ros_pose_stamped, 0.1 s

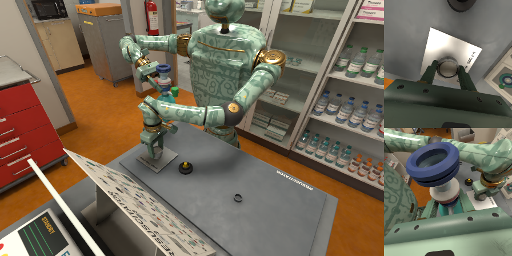R 409 -78 263, -3 86 -50, 100 4 0, 45. L 559 9 53, 0 1 -100, 99 17 0, 49. Base. Camera 925 489 625, -62 -49 -61, -63 77 2
right_pose: {position: {x: 0.4088, y: -0.0781, z: 0.2633}, orientation: {x: -0.602, y: -0.624, z: -0.346, w: 0.358}}
right_gripper: {position: 0.0455}
left_pose: {position: {x: 0.5588, y: 0.0086, z: 0.0532}, orientation: {x: -0.645, y: -0.764, z: -0.003, w: 0.002}}
left_gripper: {position: 0.0491}
base: {forward: 0.0000, left: 0.0000, turn_left: 0.000}

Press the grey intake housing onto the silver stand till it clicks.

right_pose: {position: {x: 0.4085, y: -0.0782, z: 0.2640}, orientation: {x: -0.602, y: -0.624, z: -0.346, w: 0.358}}
right_gripper: {position: 0.0389}
left_pose: {position: {x: 0.5583, y: 0.0085, z: 0.0545}, orientation: {x: -0.645, y: -0.764, z: -0.003, w: 0.002}}
left_gripper: {position: 0.0483}
base: {forward: 0.0000, left: 0.0001, turn_left: 0.000}
